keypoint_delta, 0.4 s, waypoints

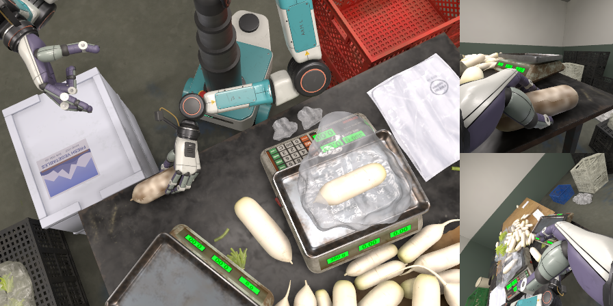R -312 655 347, 97 25 -8, -14 25 -96, 93, tips 15 -10 122, 24 103 119, 6 105 123, -9 31 78, -19 32 71. L -235 1038 225, -55 66 -50, -38 34 86, 52, tips 18 -9 125, 22 -77 124, 3 -74 124, -12 -71 119, -26 -70 108. Camera 1070, -6 96 28, 100 6 0

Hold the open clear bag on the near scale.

R509501497498508498500501505t500505500i500496501m500495500r500500500l501500500 L501493500506494488494505513t496470491i500516499m501514496r500500500l496491499
